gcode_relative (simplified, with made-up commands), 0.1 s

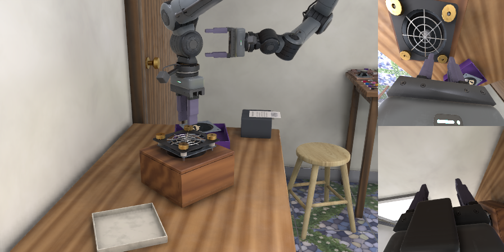R 505 -100 345, 95 33 0, 0 0 -100, 70. L 495 224 176, 0 0 -100, 77 -63 0, 35. Base. Camera 219 1211 508, 25 -91 -33, -97 -26 -2

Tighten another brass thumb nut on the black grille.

T2 G91 G1 X0.3 Y-2.7 Z-2.0 A0.0 B0.0 C1.5 S35.4
